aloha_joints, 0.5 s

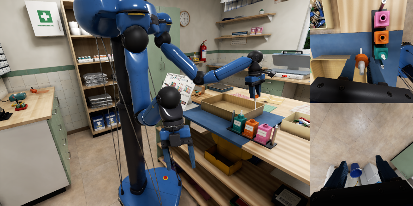R joints 46 -3 134 0 -112 34, 326 -471 181, 22 -23 -95, 96 20 18, 69. L joints -8 40 81 -2 -111 133, 666 138 236, 17 1 -99, -80 -59 -14, 30. Torso joints 796. Base. Camera 391 -864 555, -32 87 -36, 95 32 -5
[-0.143, 0.701, 1.409, -0.036, -1.944, 2.330, 0.32, 0.803, -0.053, 2.332, -0.003, -1.952, 0.589, 0.73, 0.796, 0.000, 0.000, 0.000]

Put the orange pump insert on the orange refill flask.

[-0.268, 0.822, 1.125, -0.004, -1.949, 2.717, 0.00, 0.803, -0.054, 2.335, -0.002, -1.953, 0.589, 0.73, 0.796, 0.000, 0.000, 0.000]
